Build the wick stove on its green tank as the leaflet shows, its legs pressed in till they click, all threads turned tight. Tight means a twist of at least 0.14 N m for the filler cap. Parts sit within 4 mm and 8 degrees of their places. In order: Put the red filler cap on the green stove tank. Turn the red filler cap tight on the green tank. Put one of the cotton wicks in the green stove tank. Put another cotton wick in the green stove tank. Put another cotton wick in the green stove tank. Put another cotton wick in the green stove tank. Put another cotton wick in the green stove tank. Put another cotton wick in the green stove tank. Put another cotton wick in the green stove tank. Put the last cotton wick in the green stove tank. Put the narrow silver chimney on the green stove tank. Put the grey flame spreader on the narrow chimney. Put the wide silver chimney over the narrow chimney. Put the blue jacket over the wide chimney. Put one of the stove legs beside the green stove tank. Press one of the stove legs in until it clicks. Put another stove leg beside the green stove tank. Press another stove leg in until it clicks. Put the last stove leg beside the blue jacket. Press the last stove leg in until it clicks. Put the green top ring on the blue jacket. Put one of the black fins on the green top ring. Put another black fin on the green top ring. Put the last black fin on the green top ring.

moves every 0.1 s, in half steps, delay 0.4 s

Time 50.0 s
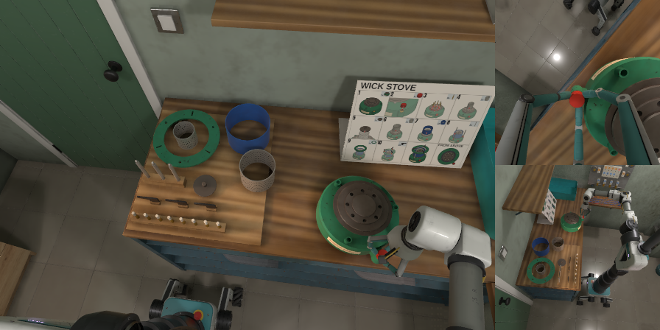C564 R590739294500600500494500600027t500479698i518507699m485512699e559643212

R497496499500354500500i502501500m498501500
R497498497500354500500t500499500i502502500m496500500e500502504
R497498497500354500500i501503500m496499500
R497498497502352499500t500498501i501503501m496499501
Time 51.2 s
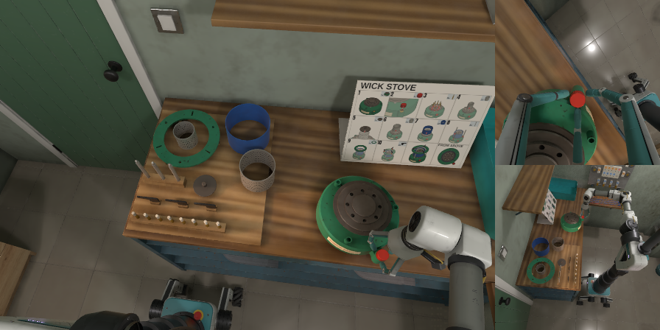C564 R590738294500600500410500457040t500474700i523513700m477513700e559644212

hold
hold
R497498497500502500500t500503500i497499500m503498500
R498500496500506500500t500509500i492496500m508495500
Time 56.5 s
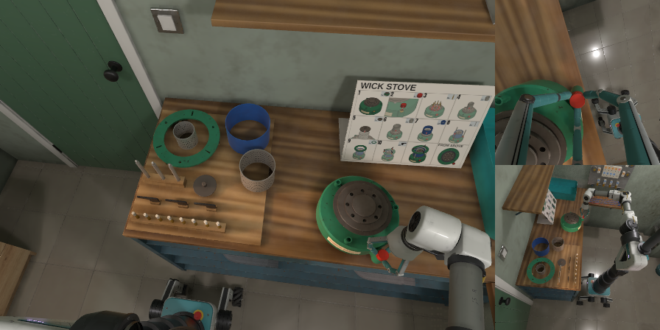C564 R590739294500600500417500445026t500480698i517509698m484510699e559643212

R497496497499558498500
R497496497499566498500i477495493m514484494
R497496497499568498500i476497493m512482494
R497496497500570500500i475499493m510479494
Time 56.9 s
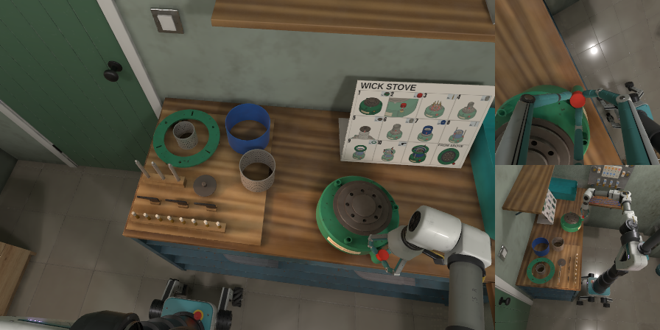C564 R590739294499600500408499460026t500481698i518507699m486512699e559643212

R497494499502568499500i477502494m511477493
R496494502502568499500i477505494m510474493
R496494502502568499500i477508494m509473492
R496494502500566500500
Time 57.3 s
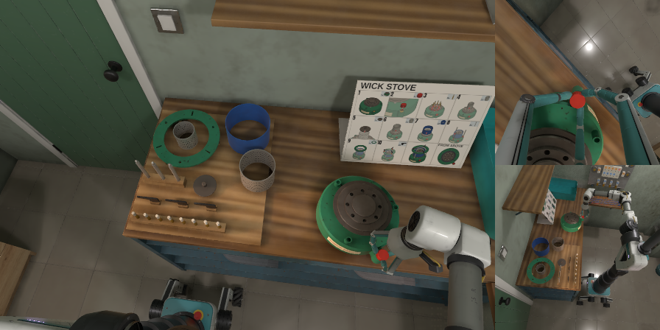C564 R590739294500600499400500492025t500481698i518503698m487515699e559644212

R498494505502550499500t501514496i480511495
hold
hold
hold
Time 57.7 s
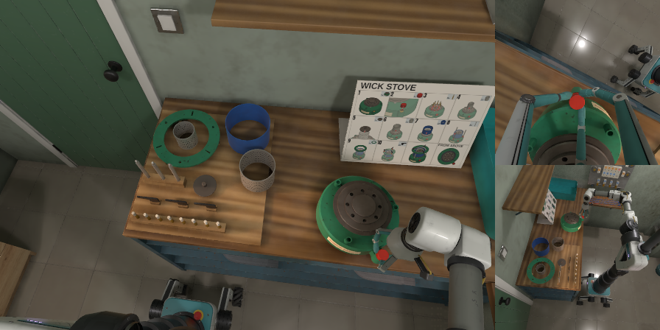C564 R589739293500600500404500526024t500481698i515500697m489518699e559644212

R500494504500504500500
Rt501515495i487494495m504472493
Rt501516495i497488498m503473494
R503494501502500499500t501512497i497493499m506485496
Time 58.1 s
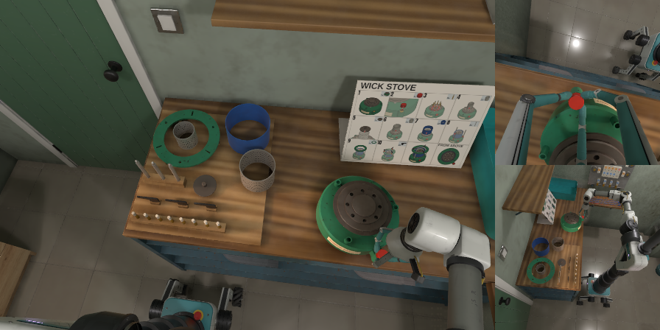C564 R589739293500600500409500542024t500480699i512511698m491517698e559643212

R503494501502490499500t500505499i499498499m501494499
R502494499502472499500t500501500i499502499m499501500
R502494499502434499500t500499500i500501499m498500500e500504500
R500496500500396500500t500498500i501501500m497500500
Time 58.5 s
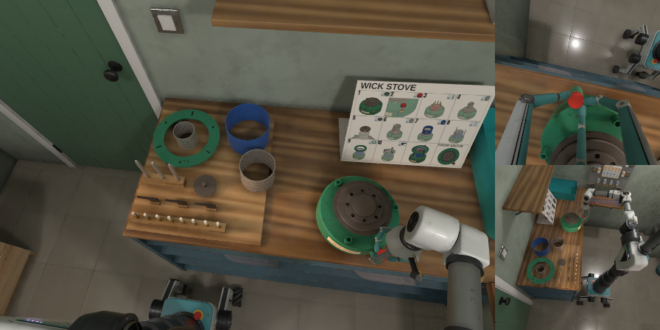C564 R589739294500600499410500543024t500478699i506515697m493516698e559643212

R499496498500366500500t500497500m497499500
R499496498500356500500t500496500i507500501m493500500
R498496496500370500500i512500502m490498501e498504501
R497496499500392500500t500499500i514499502m491497501
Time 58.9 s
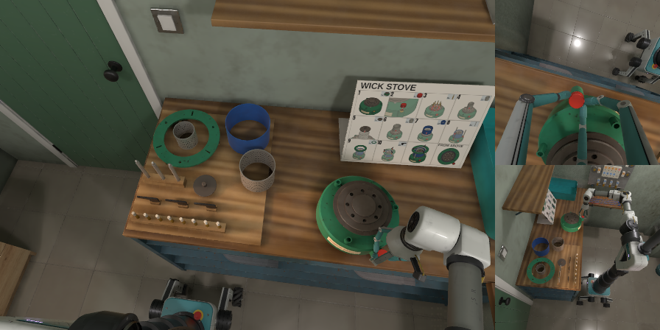C564 R589739294500600500404500526029t500477699i506519697m491519698e559643212

R496496500500430500500i510495501m494496501
R496498500500460500500i505495501
Rm498499500
R497496497i500498500
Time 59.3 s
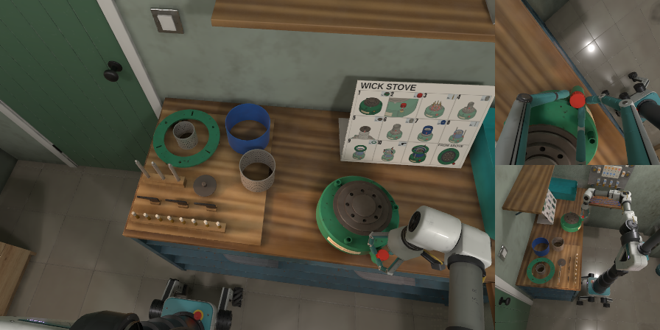C564 R590739294500600500409500458038t500473699i515519698m482517699e559644212

Ri500499500
Rm499499500
Rt500502500i498498500m502498500
R497496497500502500500t500507500i493496500m507496500
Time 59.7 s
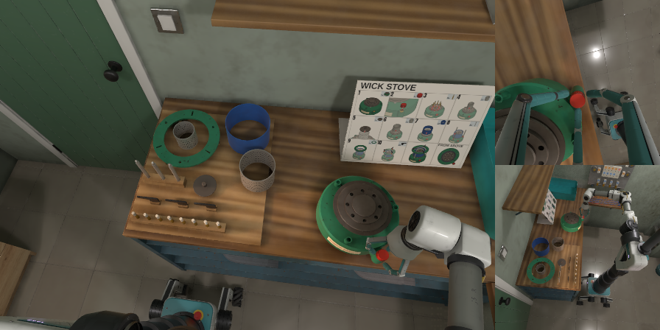C564 R590739294500600500422500438040t500474699i523514699m478514699e559644212

R497496497500506500500t500511500i490494500m510494500
R497498497500510500500t500502499i497498499m503498499
R497498497500514500500t500506498i492495497m509495497
R497498497500526500500t500512495i484491493m516491493
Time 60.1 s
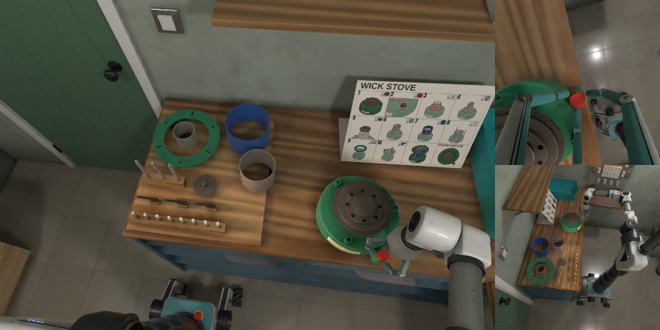C564 R590739294500600500422500438034t500476699i520512699m480512699e559644212

R497496499502536499500t500515495i482490493m518489493
R497496499502534499500
R497494497500528500500
R497494497500534500500t500513496i481492493m515487494
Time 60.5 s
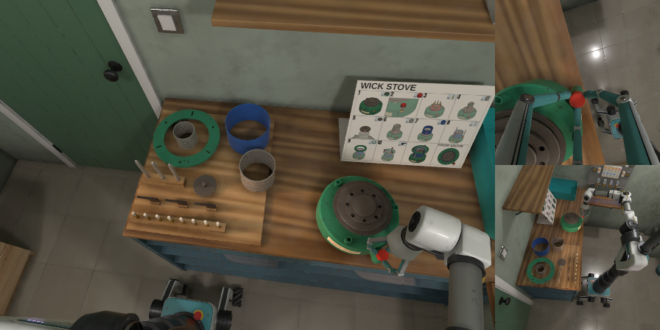C564 R590739294500600500418500443027t500479699i517509699m483510699e559644212

R497494497500546500500i480493493m514486494
R498494496500558500500
R498494496500566500500i479496493m512484494
R498494496500568500500i478498493m510482494e500506504
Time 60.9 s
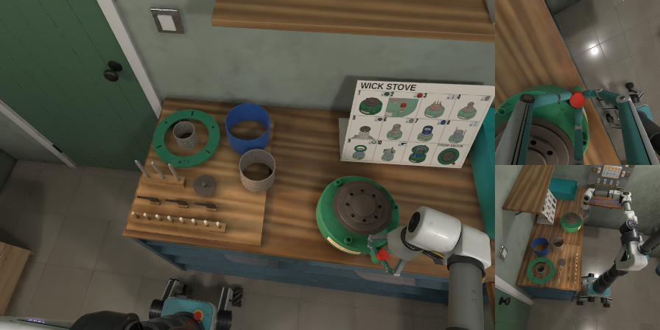C564 R590739294500600500409500458026t500480698i518507699m486512698e559644212

R497494499500568500500i479500494m510479493
R496494502499568498500i480503494m510477493
R496494502499568498500i479505495m509475493
R496494502499570498500i479507495m508473493
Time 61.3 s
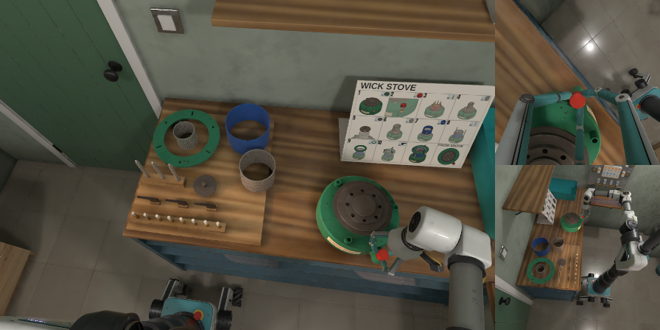C564 R590739294499600500401499487025t500481698i517504698m486515699e559643212

R496494502502566499500i479509495
R498494505502550499500
Rt501513496i483506495
Ri489495496m504473493
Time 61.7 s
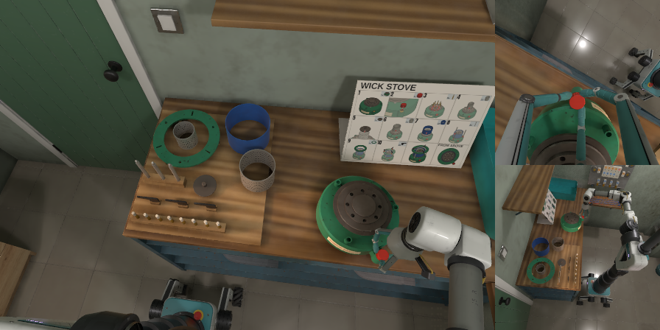C564 R590739293500600499402500522024t500481698i515502697m488517698e559644212

Ri499489499m502475494
Ri501488499
hold
Rt500512497i498493499m504487497
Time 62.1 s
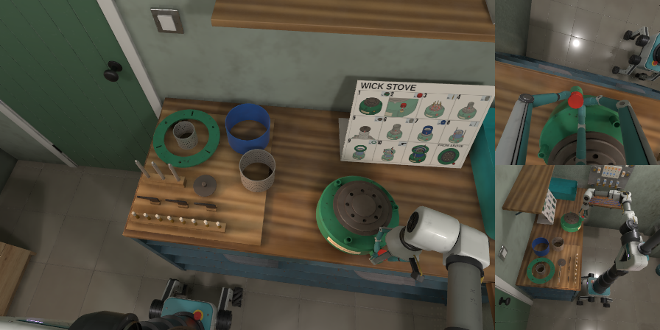C564 R589739294500600500409500542024t500478698i504516696m492515698e559644212

R504494498502490499500t500504499i499497499m500494499
R504494498502474499500t500499500i500501500m499500500
R503496497500434500500m498500500
R501496497500396500500t500498500i501500500m497499500e500506504
R501498497500366500500t500497500i502499500m497499500
